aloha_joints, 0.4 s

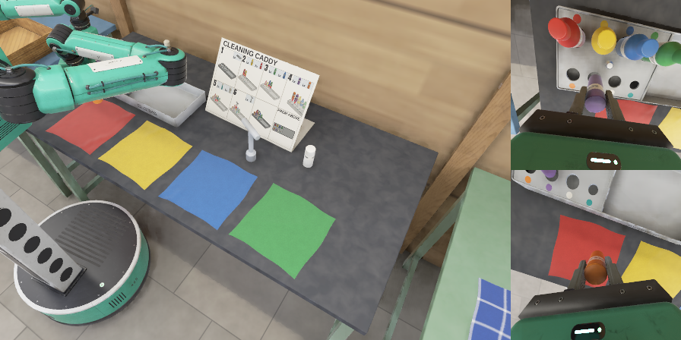R joints 77 33 -87 133 -112 92 -102, 405 -68 185, 17 7 -98, 36 -93 0, 35. L joints 74 28 -81 94 76 -92 56, 602 98 149, 0 -1 -100, -14 -99 1, 35. Torso joints 687. Base. Camera -296 -1049 1008, 56 25 -79, 41 -91 0
[1.293, 0.496, -1.414, 1.638, 1.332, -1.603, 0.979, 0.32, 1.337, 0.572, -1.525, 2.326, -1.956, 1.607, -1.781, 0.32, 0.687, 0.000, 0.000, 0.000]

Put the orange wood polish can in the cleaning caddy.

[1.280, 0.503, -1.419, 1.637, 1.320, -1.591, 0.972, 0.00, 1.337, 0.573, -1.524, 2.327, -1.955, 1.608, -1.781, 0.00, 0.687, 0.000, 0.000, 0.000]
